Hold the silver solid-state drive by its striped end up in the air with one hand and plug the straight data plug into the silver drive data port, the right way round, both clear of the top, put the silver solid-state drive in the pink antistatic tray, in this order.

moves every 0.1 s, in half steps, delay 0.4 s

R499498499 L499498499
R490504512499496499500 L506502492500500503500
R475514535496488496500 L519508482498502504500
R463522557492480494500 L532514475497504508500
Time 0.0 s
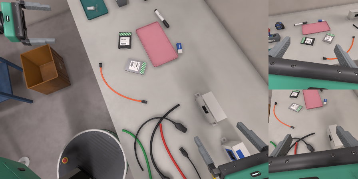C574 R551603250479558579594490532110e546639145 L422599340590537525517523404110e315646299

R453528572487474493500e511496581 L540520470497504511500
R447530578487472493500e506498594 L545520466497504511500
R446530579489472491500e500496596 L546522464497504511500
R446530579489472491500e496494598 L546520462497504514500
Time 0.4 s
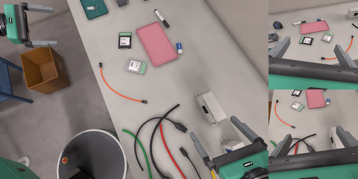C574 R548605255476560576592489538110e547638148 L425601338589540523515522404110e316646300

R447530578489472491500e490492597 L546518462497506514500
R450530578489472491500e486490596 L545518463497506511500
R448532576489472491500e481488596 L545518463497504511500
R448538576489472491500e475490593 L545518463495504513500
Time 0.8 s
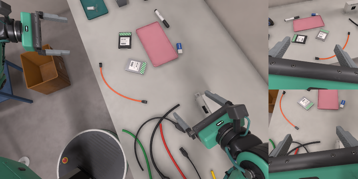C574 R536612273465569563581488558110e549637167 L435606331585548520510521403110e324645304

R450542575489474491500 L546518464495504513500
R453546572489474491500 L546518464498504513500
R456548570490476493500 L546518462498506513500
R456552570490476493500 L545520463495506513500
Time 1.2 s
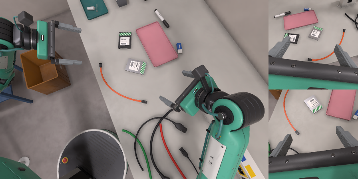C574 R525620290457577548565490575110e546635188 L446610323581557515505519402110e334644308

R457556565490476493500 L543522464495504513500
R459560564490478493500 L543520464497504511500
R460564563490478493500 L545520463497504511500
R466556554493480493500 L540518467497504511500e554502499
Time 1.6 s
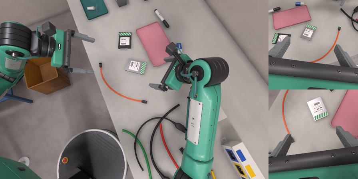C574 R515631307453583532548494588110e539632206 L457615316575565511500517401110e347643312

R472544543496484496500 L530514474497504508500
R485526525497492497500 L517508483498502504500
R494508508 L506502492
hold
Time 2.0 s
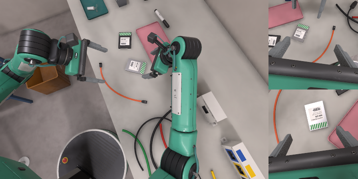C574 R506645321454587516531499595110e530627222 L467620308569572506495513401110e358642313

hold
hold
hold
hold
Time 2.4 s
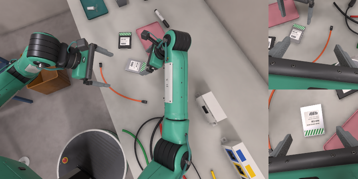C574 R503650326454588512525500597110e524625229 L470622306567574505494512401110e365642312

R497496497 L499498496
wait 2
R500500497500500500480
R497516497
R497536497
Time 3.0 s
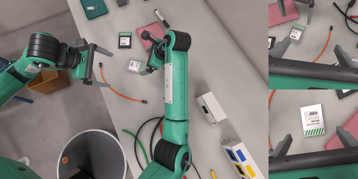C574 R503650326454588512526500597110e524625229 L470622306567574505494512401110e364642312

R496548498e486526497
R496550498501502499500
R494544497 L499496499
R497530497
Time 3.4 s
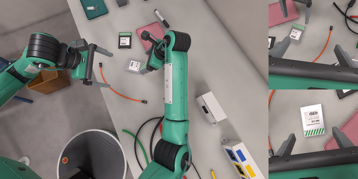C574 R503651326454588512526500597090e524626229 L470622306567574505494512401110e364642312

R500518497
R500510497
R499504499
R499500499
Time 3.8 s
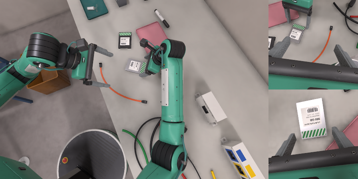C574 R502662326455588512526500596090e523631227 L470622306567574505494512401110e365642312

hold
hold
R499500499500500500460
R499500499500500500460
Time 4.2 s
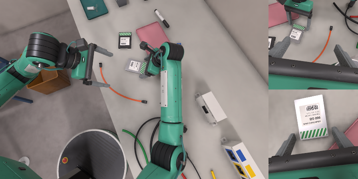C574 R502665326455588513526500596090e522633227 L470622306567574505494512401110e365642312

R499500499500500500460
R500500497500500500490
R500500497500500500490
R499500499500500500490
hold
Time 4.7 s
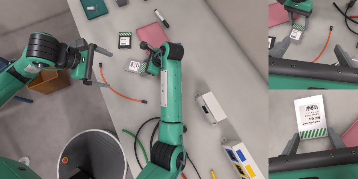C574 R502665326455588512526500596069e522632227 L470622306567574505494512401110e365642312

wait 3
R500480497
R502460493
R515446472
R530444447
R543450429501498501500
R547460422
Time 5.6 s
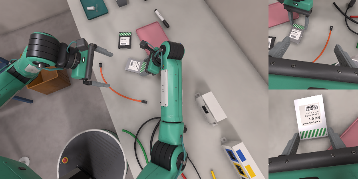C574 R502663326455588512526500596069e522632227 L470622306567574505494512401110e365642312

R552464418500498500500e553490436
R550464416e554482432 L503502497501500501500
R549468415499496501500e557472427 L520516484500502506500
R552474415e551476426 L539530468497504511500
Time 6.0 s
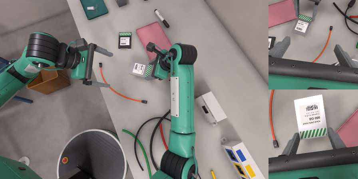C574 R509652314455588513526499597069e530631220 L470622306567574505494512401110e365642312

R555480415e546474423 L556544458495506515500
R552484415500498500500e542472419 L566552451495506518500
R543488429500496500500e529480434 L566558448495506518500
R530492447 L564562448495506518500
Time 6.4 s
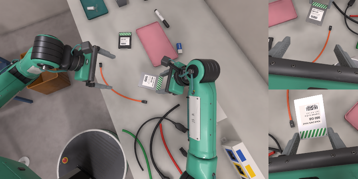C574 R521645297455589512524499597069e543627204 L473624303565576503492511401110e367642312

R515494472 L562564452497506517500
L559562455497506517500
L548552463495504513500
L535538470497504508500e540506476
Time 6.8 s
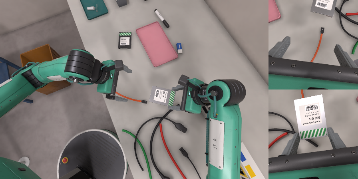C574 R532642280455588511522499597069e552622186 L488637293554584497486506401110e381642308

R496498498 L515518483498502504500e523506484
L503504494
L497498500
hold
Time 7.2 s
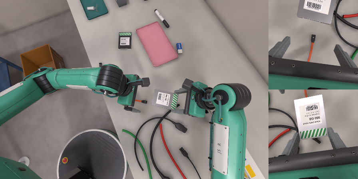C574 R533642278454588511522500597069e553622183 L501650284543590493482501402110e395642302

hold
hold
hold
R496498501 L496496501
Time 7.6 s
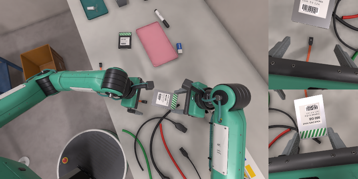C574 R533642278454588511522500597069e553622183 L502652283542590492481500402110e397643300

hold
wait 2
L499516499500500500460
L501534501500498500460
L501546504500498500460
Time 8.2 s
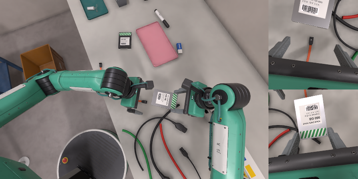C574 R533642278454588511522500597069e552622184 L502651283542590492482500402110e397643300

L500548503500498500464
L500538500
L500526500
L497518500
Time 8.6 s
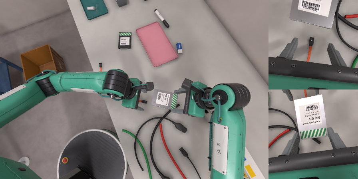C574 R533642278454588511522500597069e552622184 L502656283542590492482500402070e396645300

L497512500
hold
hold
hold
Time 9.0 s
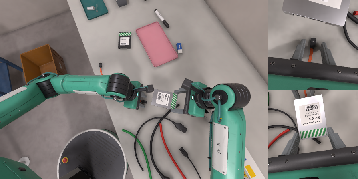C574 R533642278454588511522500597069e552622184 L503665284542590493483500401038e394648298

L499504499500500500462
hold
hold
hold
L499504501
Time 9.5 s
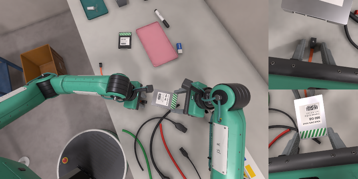C574 R533642278454588511522500597069e552622184 L503665284542590492483500401038e394648298

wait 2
L499488501
L499472501
L499450501501500499500e515484505
L498438504501502499500
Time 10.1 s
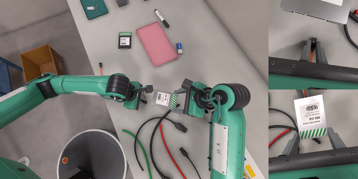C574 R533642278454588511522500597069e552622184 L503665283542590492483500402013e394649298

L501430510500504500500
L504428518500506500500
L504442521501506501500
L504460521500506500500
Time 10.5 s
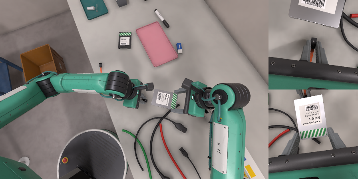C574 R533642278454588511522500597069e552622184 L503658284542590493483500402013e395647299

L501480513
hold
L497498500
hold
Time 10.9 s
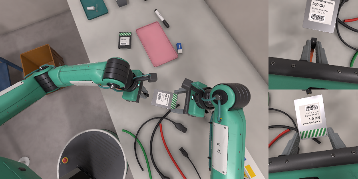C574 R533642278454588511522500597069e553622184 L504645288542591491479500402013e399638303

hold
hold
hold
L503496500
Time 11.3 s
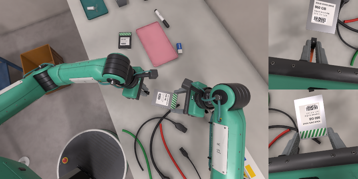C574 R533642278454588511522500597069e553622184 L504643289542590491478500403013e400637304

L510494502499500501500
L513492502
L510492502497500500500
L504494502
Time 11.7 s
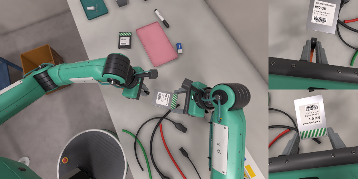C574 R533642278454588511522500597069e552622183 L505643289542590491478500403013e400637303

R496496498
hold
hold
hold
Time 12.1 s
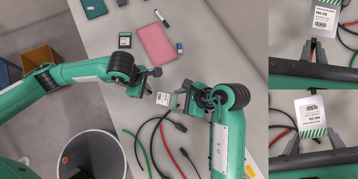C574 R533642278454588511522500597069e552622184 L507642290541590489478498403013e403635303

L500502497497500500500
L504502496494500500500
hold
L503496497
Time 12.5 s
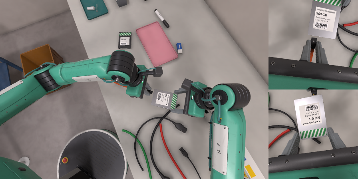C574 R533642278454588511522500597069e553622183 L508642290541590489478498403013e403635303

L506496497500500497500
L509498495
L511498495499500496500
L516498493e512506489
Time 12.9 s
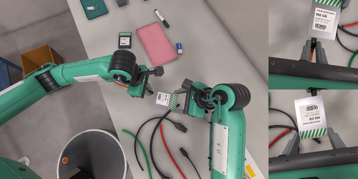C574 R533642278455588511523500597069e553622183 L508643289541590487478496403013e403635302

L517498492499500493500
L517498492
L513496493499500493500
R482498504503496506500
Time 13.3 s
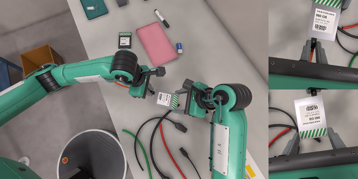C574 R534642278456589511523500597069e553622183 L510643289542590487478496403013e404635302

R482500504 L509496492
hold
hold
L512496492
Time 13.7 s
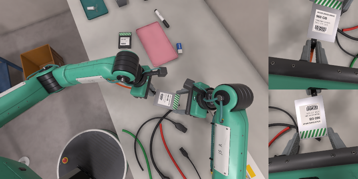C574 R535642278456589511524500597069e553622183 L512643289543589487478496403013e406635301

hold
L510496493
hold
hold
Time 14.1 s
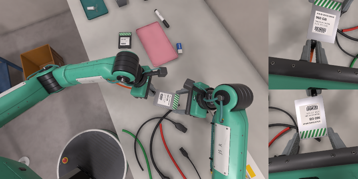C574 R534642278456589511524500597069e553622183 L512643289543589487478496403013e406635301

L500496494499500499500
L489496497500500500500
L484496498500500500500
L486498500
L489498500499502501500
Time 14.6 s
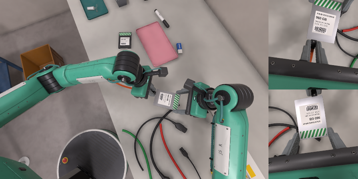C574 R535642278456589511524500597069e553622183 L512643289543589487478496403013e406635301

hold
hold
hold
L494498500501500501527
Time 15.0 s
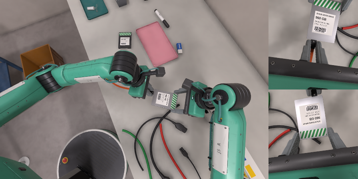C574 R532642278454588510522500598069e553622184 L510643289542590487478496403013e404635302

hold
hold
hold
L494492500499500499540
